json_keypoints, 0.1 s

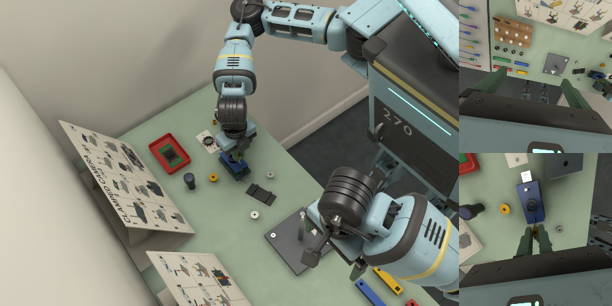R 399 -338 113, 0 0 -100, -100 0 0, 13. L 485 116 405, 0 0 -100, 0 -100 0, 110. Base. Camera 761 294 1208, -26 -50 -83, -81 58 -9
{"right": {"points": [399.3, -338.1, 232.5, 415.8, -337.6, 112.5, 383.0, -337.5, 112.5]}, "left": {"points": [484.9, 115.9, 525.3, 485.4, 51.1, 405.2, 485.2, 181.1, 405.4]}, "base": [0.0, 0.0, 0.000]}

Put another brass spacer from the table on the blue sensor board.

{"right": {"points": [399.0, -339.0, 229.5, 409.1, -338.5, 109.5, 389.1, -338.5, 109.5]}, "left": {"points": [484.9, 115.9, 525.3, 485.3, 51.1, 405.2, 485.2, 181.1, 405.4]}, "base": [-0.1, 0.0, 0.000]}
